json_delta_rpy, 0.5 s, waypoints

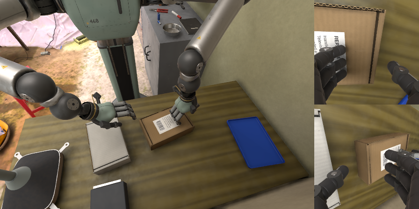R 510 -11 153, -13 59 -80, -17 78 60, 59, tips 0 -39 145, 23 37 146, 0 38 147, -23 37 147. L 523 265 91, 2 12 -99, -19 98 11, 67, tips 0 44 145, 23 -41 146, 0 -41 146, -23 -41 147. Base. Camera 814 38 674, -54 16 -82, 25 97 2

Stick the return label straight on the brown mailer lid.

{"right": {"position": {"x": 1.2, "y": 0.1, "z": -0.1}, "rotation": {"roll": 0.6, "pitch": 0.7, "yaw": 0.1}, "thumb": {"thumb_x": 0.0, "thumb_y": -0.1, "thumb_z": 0.0}, "index": {"index_x": 0.0, "index_y": 0.4, "index_z": 0.0}, "middle": {"middle_x": 0.0, "middle_y": 0.4, "middle_z": 0.0}, "ring": {"ring_x": 0.0, "ring_y": 0.0, "ring_z": -0.5}}, "left": {"position": {"x": -3.8, "y": 5.4, "z": 14.5}, "rotation": {"roll": 0.8, "pitch": 0.5, "yaw": 0.0}, "grip": 0.57, "thumb": {"thumb_x": 0.0, "thumb_y": 1.0, "thumb_z": 0.1}, "index": {"index_x": 0.0, "index_y": -3.0, "index_z": 1.0}, "middle": {"middle_x": 0.0, "middle_y": -4.0, "middle_z": -0.2}, "ring": {"ring_x": 0.0, "ring_y": -4.3, "ring_z": -0.3}}}
